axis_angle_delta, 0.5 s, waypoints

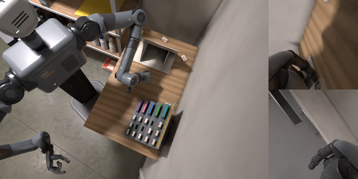R 420 -368 116, 87 44 -21, 47 -87 14, 23, tips 16 19 123, 26 74 125, 6 44 75, -13 40 67. L 350 371 90, -48 44 -76, -77 -63 13, 13, tips 16 -26 123, 25 -67 125, 6 -45 63, -13 -42 57. Base. Camera 614 0 1145, -21 22 -95, 72 69 0

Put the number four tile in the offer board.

right position: 0.0 0.0 0.0; gripper: 2.4; thumb: 0.0 0.0 0.0; index: 0.0 0.0 0.0; middle: 0.0 0.0 0.0; ring: 0.0 0.0 0.0
left position: 3.5 -2.9 4.0; rotation: -0.08 0.66 -0.75 35.2; gripper: 0.0; thumb: 0.2 -0.8 -0.1; index: 0.0 0.8 -0.2; middle: 0.0 0.0 0.0; ring: 0.0 -0.1 -0.1
base: 0.0 0.0 0.0
